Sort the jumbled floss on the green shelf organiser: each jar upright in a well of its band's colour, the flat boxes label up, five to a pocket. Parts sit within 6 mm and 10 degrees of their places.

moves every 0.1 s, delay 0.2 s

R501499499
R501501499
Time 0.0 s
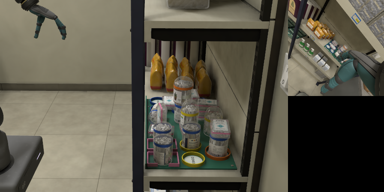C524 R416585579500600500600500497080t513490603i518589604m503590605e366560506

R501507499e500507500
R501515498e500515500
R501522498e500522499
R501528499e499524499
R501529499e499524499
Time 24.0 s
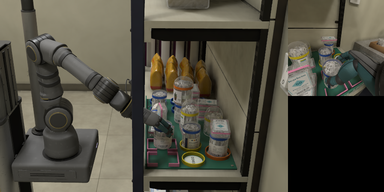C524 R513640509546576545570500428050t513508605i518571605m503571605e414590555

R472474523502490502500
R476474533502488502500
R483474542502486503500
R491475550502485503500
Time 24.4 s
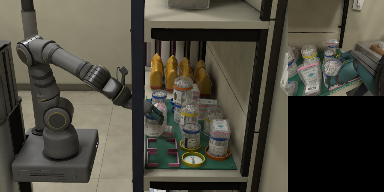C524 R504631514540577550576502435050t513508605i518571605m503571605e404591556

R498477555502484503500
R505479559502484502500
R510481561502484501500
R514485563502485501500t500513499i500492500m500496500
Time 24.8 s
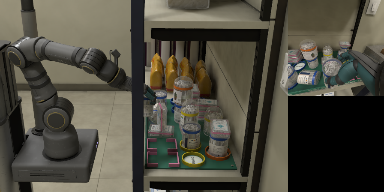C524 R500622531528577557586506449050t513508605i518571605m503571605e397594558

R515488563502485500500
R515492563502486500500
R514495563501486499500
R513501563501487498500
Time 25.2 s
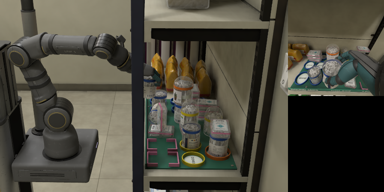C524 R504615557514576563595508469050t512508605i518571605m503571605e399593557

R512507561501488497500
R510516555501489497500
R509524547500490497500
R510533534500492497500
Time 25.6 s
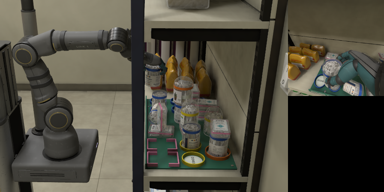C524 R509616580506576565599506485050t512508605i518571606m503571605e403592557

R510539523499493497500
R510541511499494497500
R508537504499495497500
R506524500
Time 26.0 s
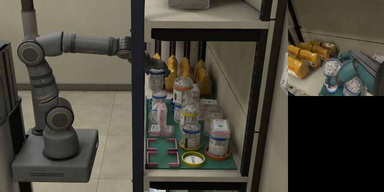C524 R512628592501576565600502495050t512508605i518571606m503571605e408591557

hold
hold
hold
hold
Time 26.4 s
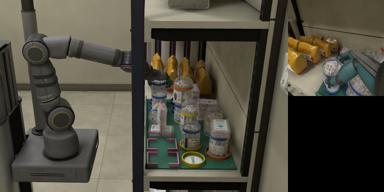C524 R514636593501576564600500499050t512508605i518571606m503571605e410590556

hold
hold
R500499498
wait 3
R501503499
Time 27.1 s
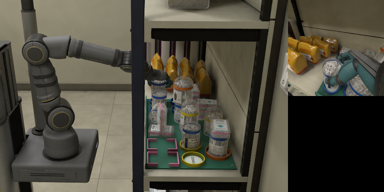C524 R514636593501576564600500498050t512508605i518571606m503571605e410590556

R502507499
R502510499
R501511499
R500509499
R500507499t502513498i499491499
